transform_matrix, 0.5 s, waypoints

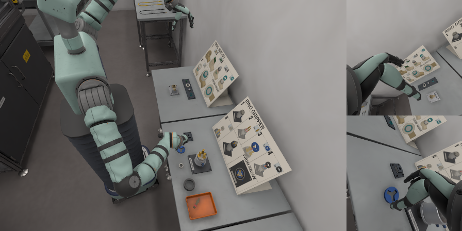R 348 -303 52, 0 -1 -100, 94 33 0, 43, tips 13 1 105, 13 77 105, 5 36 62. L 476 38 545, 0 0 -100, -100 0 0, 81, tips 13 10 103, 18 -89 104, 3 -90 105. Base. Camera 88 -750 960, 26 57 -78, 92 -39 2
right matrix: -0.332 0.943 0.004 0.348 0.943 0.332 -0.009 -0.303 -0.010 0.000 -1.000 0.052; gripper: 0.043; thumb: 0.013 0.001 0.105; index: 0.013 0.077 0.105; middle: 0.005 0.036 0.062
left matrix: 0.001 -1.000 0.001 0.476 -1.000 -0.001 0.002 0.038 -0.002 -0.001 -1.000 0.545; gripper: 0.081; thumb: 0.013 0.010 0.103; index: 0.018 -0.089 0.104; middle: 0.003 -0.090 0.105
base: 0.000 0.000 0.000

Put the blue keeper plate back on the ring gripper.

right matrix: -0.394 0.919 0.002 0.347 0.919 0.394 -0.005 -0.303 -0.005 0.000 -1.000 0.041
left matrix: 0.001 -1.000 -0.001 0.476 -1.000 -0.001 0.002 0.038 -0.002 0.001 -1.000 0.545
